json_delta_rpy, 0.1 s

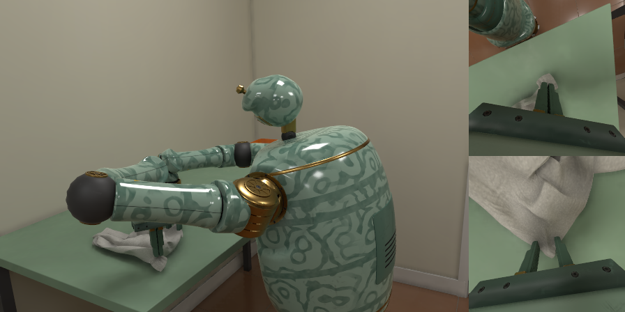R 538 0 13, 0 -1 -100, 99 10 0, 30. L 401 225 56, -1 0 -100, 57 82 -1, 2. Base. Camera -308 953 548, 52 -82 -24, -85 -52 -5

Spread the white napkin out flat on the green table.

{"right": {"grip": 0.21}, "left": {"grip": 0.00}}
